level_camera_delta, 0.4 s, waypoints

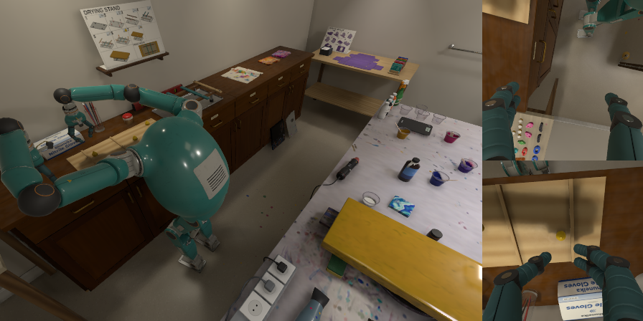R -820 732 986, -3 100 0, -65 -2 -76, 34, tips 0 -26 146, 12 25 146, -12 25 147. L -753 664 625, -1 100 1, 88 1 -48, 126, tips 0 75 145, 12 -74 146, -12 -74 147. Base. Camera 1007, 0 67 74, 100 0 0

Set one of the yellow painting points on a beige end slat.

R500517500500448499504t500498500i500502500m500502500 L500500500i500500500
